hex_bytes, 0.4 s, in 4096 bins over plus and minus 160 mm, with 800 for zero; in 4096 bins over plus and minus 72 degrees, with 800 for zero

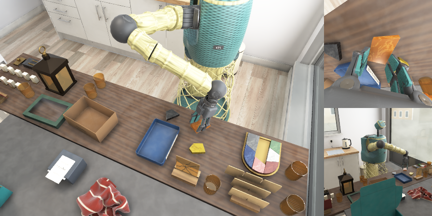R 165 926 624, -27 95 -15, 47 -1 -88, 53. Base. Camera 1002, -2 78 62, 100 2 0

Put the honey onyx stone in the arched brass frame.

A37A1E6889077F9AFE9DB800800800
